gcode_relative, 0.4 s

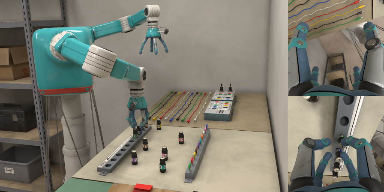R 307 -329 75, -1 -1 -100, -44 90 0, 31, tips 0 -23 122, 22 0 122, 0 22 122, -23 0 122. L 458 108 342, 0 0 -100, 0 -100 0, 126, tips 0 73 123, 73 0 123, 0 -73 123, -73 0 123. Base. Camera 185 -1582 498, 12 97 -23, 99 -13 -5

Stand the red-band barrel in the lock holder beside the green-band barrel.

T1 G91 G1 X107.1 Y-47.0 Z9.3 A0.3 B-0.4 C5.5 S16.7
T1 M100 (thumb) 0.0 -1.4 1.1
T1 M100 (index) 1.9 0.0 1.8
T1 M100 (middle) 0.0 1.9 1.8
T1 M100 (ring) -1.8 0.0 1.0
